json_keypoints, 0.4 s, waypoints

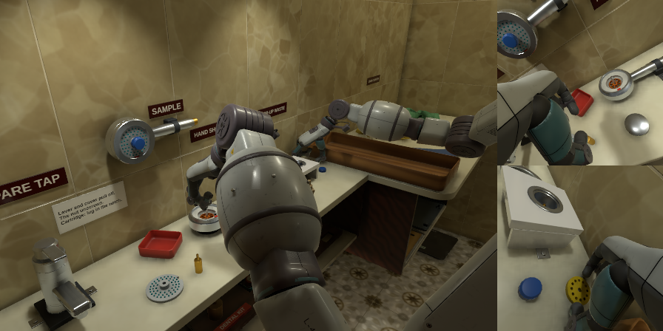R 797 -430 809, 6 -8 -99, 78 63 0, 33, tips 24 22 137, 24 95 139, 9 55 93. L 687 282 953, -1 1 -100, -100 -1 1, 19, tips 24 -30 133, 25 -86 136, 8 -54 93. Camera 226 749 1348, 55 -73 -39, -80 -60 -2
{"right": {"points": [789.6, -420.3, 928.1, 776.9, -446.5, 808.7, 818.0, -413.1, 808.7], "thumb": [23.6, 21.7, 137.4], "index": [23.7, 95.4, 139.2], "middle": [8.6, 54.7, 92.6]}, "left": {"points": [687.8, 281.0, 1072.9, 667.2, 281.5, 953.0, 706.3, 281.8, 952.7], "thumb": [24.1, -30.4, 133.4], "index": [25.2, -85.8, 135.7], "middle": [8.3, -54.1, 92.9]}}

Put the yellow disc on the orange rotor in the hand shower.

{"right": {"points": [789.0, -419.7, 918.8, 777.5, -446.1, 799.5, 817.5, -413.7, 799.6], "thumb": [24.0, 23.2, 135.4], "index": [24.2, 93.2, 137.3], "middle": [8.6, 54.6, 92.2]}, "left": {"points": [687.7, 281.2, 1072.9, 667.2, 281.7, 953.1, 706.1, 282.0, 952.7], "thumb": [24.2, -30.5, 133.4], "index": [25.2, -85.8, 135.6], "middle": [8.4, -54.3, 92.4]}}
